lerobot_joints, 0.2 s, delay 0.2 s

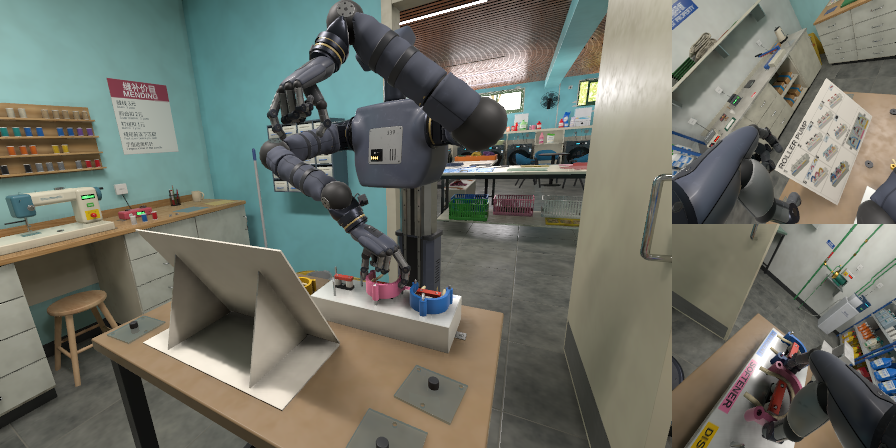R joints 83 1 -108 81 103 -37 -29, 424 178 104, 0 0 -100, -18 98 0, 77, tips 15 2 125, 23 94 126, 6 93 125, -10 43 56, -22 41 51. L joints 85 27 -47 97 63 -102 35, 572 101 440, 0 0 -100, -94 34 0, 41, tips 15 -8 117, 15 -85 119, 6 -43 74, -10 -40 66, -21 -39 59. Torso joints 808. Base. Camera 994 553 415, -72 -65 -25, -65 75 -7
{"right_j1.pos": 82.5, "right_j2.pos": 0.7, "right_j3.pos": -107.6, "right_j4.pos": 80.7, "right_j5.pos": 103.3, "right_j6.pos": -37.4, "right_j7.pos": -29.4, "right_grip.pos": 80, "right_thumb_x.pos": 15.4, "right_thumb_y.pos": 1.8, "right_thumb_z.pos": 124.7, "right_index_x.pos": 23.3, "right_index_y.pos": 94.0, "right_index_z.pos": 126.2, "right_middle_x.pos": 6.3, "right_middle_y.pos": 92.7, "right_middle_z.pos": 125.2, "right_ring_x.pos": -10.1, "right_ring_y.pos": 43.2, "right_ring_z.pos": 55.8, "right_little_x.pos": -21.8, "right_little_y.pos": 41.5, "right_little_z.pos": 51.3, "left_j1.pos": 84.8, "left_j2.pos": 26.9, "left_j3.pos": -47.5, "left_j4.pos": 96.6, "left_j5.pos": 62.5, "left_j6.pos": -102.3, "left_j7.pos": 35.1, "left_grip.pos": 43, "left_thumb_x.pos": 14.8, "left_thumb_y.pos": -8.4, "left_thumb_z.pos": 116.9, "left_index_x.pos": 14.9, "left_index_y.pos": -85.3, "left_index_z.pos": 118.6, "left_middle_x.pos": 6.0, "left_middle_y.pos": -43.2, "left_middle_z.pos": 74.2, "left_ring_x.pos": -9.7, "left_ring_y.pos": -40.0, "left_ring_z.pos": 65.7, "left_little_x.pos": -21.4, "left_little_y.pos": -39.5, "left_little_z.pos": 59.3, "t1.pos": 808.4, "forward.pos": 0.0, "left.pos": 0.0, "turn_left.pos": 0.0}

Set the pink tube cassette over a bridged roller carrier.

{"right_j1.pos": 82.1, "right_j2.pos": 0.5, "right_j3.pos": -107.7, "right_j4.pos": 80.3, "right_j5.pos": 103.1, "right_j6.pos": -37.2, "right_j7.pos": -29.6, "right_grip.pos": 65, "right_thumb_x.pos": 16.8, "right_thumb_y.pos": 18.9, "right_thumb_z.pos": 124.7, "right_index_x.pos": 23.5, "right_index_y.pos": 87.6, "right_index_z.pos": 126.8, "right_middle_x.pos": 6.2, "right_middle_y.pos": 84.0, "right_middle_z.pos": 124.4, "right_ring_x.pos": -10.2, "right_ring_y.pos": 43.5, "right_ring_z.pos": 55.6, "right_little_x.pos": -21.1, "right_little_y.pos": 40.6, "right_little_z.pos": 52.1, "left_j1.pos": 84.8, "left_j2.pos": 26.9, "left_j3.pos": -47.5, "left_j4.pos": 96.6, "left_j5.pos": 62.5, "left_j6.pos": -102.3, "left_j7.pos": 35.1, "left_grip.pos": 43, "left_thumb_x.pos": 14.8, "left_thumb_y.pos": -8.3, "left_thumb_z.pos": 116.9, "left_index_x.pos": 14.7, "left_index_y.pos": -85.3, "left_index_z.pos": 118.7, "left_middle_x.pos": 6.0, "left_middle_y.pos": -43.6, "left_middle_z.pos": 73.5, "left_ring_x.pos": -9.7, "left_ring_y.pos": -39.9, "left_ring_z.pos": 65.7, "left_little_x.pos": -21.2, "left_little_y.pos": -39.5, "left_little_z.pos": 59.0, "t1.pos": 808.4, "forward.pos": 0.0, "left.pos": 0.0, "turn_left.pos": 0.0}
